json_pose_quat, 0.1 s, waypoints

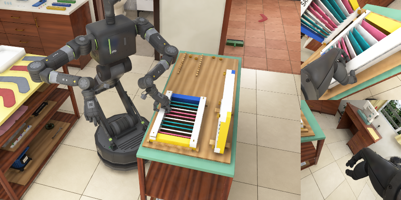R 462 -396 140, 1 0 -100, 93 -38 1, 9, tips 15 29 125, 24 51 126, 7 55 125, -10 43 56, -21 41 51. L 544 -8 56, 0 -1 -100, -80 -61 1, 19, tips 17 -23 107, 17 -69 108, 7 -45 63, -10 -43 56, -22 -42 50. Base. Camera 1533 -793 1171, -64 45 -63, 60 80 -3
{"right": {"position": [0.462, -0.396, 0.140], "rotation": [0.002, 0.831, 0.557, 0.004], "gripper": 0.009, "thumb": [0.015, 0.029, 0.125], "index": [0.024, 0.051, 0.126], "middle": [0.007, 0.055, 0.125], "ring": [-0.010, 0.043, 0.056], "little": [-0.021, 0.041, 0.051]}, "left": {"position": [0.544, -0.008, 0.056], "rotation": [0.004, 0.896, -0.444, 0.002], "gripper": 0.019, "thumb": [0.017, -0.023, 0.107], "index": [0.017, -0.069, 0.108], "middle": [0.007, -0.045, 0.063], "ring": [-0.010, -0.043, 0.056], "little": [-0.022, -0.042, 0.050]}, "base": [0.000, 0.000, 0.000]}

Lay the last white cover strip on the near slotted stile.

{"right": {"index": [0.025, 0.053, 0.126], "ring": [-0.010, 0.044, 0.056], "little": [-0.021, 0.040, 0.052]}, "left": {"position": [0.543, -0.008, 0.052], "gripper": 0.004, "thumb": [0.017, -0.028, 0.106], "index": [0.018, -0.063, 0.105], "ring": [-0.010, -0.042, 0.056], "little": [-0.021, -0.041, 0.051]}}
